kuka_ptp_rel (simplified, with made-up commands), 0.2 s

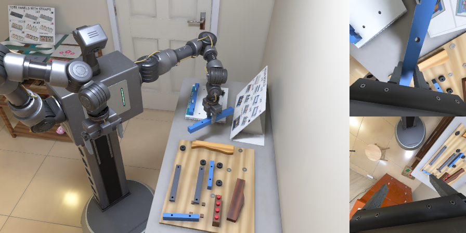R joints 161 17 -125 122 -43 52 -163, 364 -131 495, 0 0 -100, 0 100 0, 110. L joints 87 95 -101 131 -79 -9 29, 263 517 147, 1 -1 -100, 99 -11 1, 28. Torso joints 801. Base. Camera 1091 -397 1282, -58 46 -67, 63 77 -1

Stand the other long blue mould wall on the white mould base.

R: PTP_REL {A1 -0.18, A2 0.08, A3 0.19, A4 0.07, A5 -0.20, A6 -0.14, A7 0.02}
L: PTP_REL {A1 -4.74, A2 8.31, A3 3.49, A4 -2.39, A5 1.97, A6 1.31, A7 3.92}
L: GRIP(15.7)
